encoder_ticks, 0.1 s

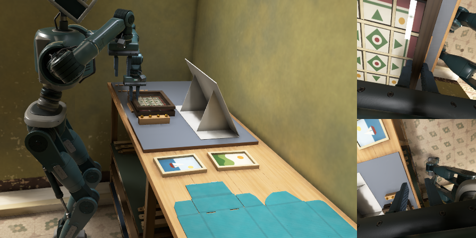R joints 140 75 -100 121 -56 115 -45, 290 -319 1187, -1 1 -100, -99 -14 0, 35. L joints 102 33 -111 121 -89 72 6, 355 97 935, 0 -1 -100, -98 -18 0, 20. Torso joints 408. Base. Camera 286 -1722 1590, 16 91 -38, 99 -13 8
3641,2899,914,3428,1406,3357,1535,35,3205,2428,790,3428,1039,2873,2117,20,408,0,0,2048

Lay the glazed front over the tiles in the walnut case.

3641,2900,914,3429,1407,3357,1535,35,3199,2426,784,3431,1022,2868,2125,0,408,0,0,2048
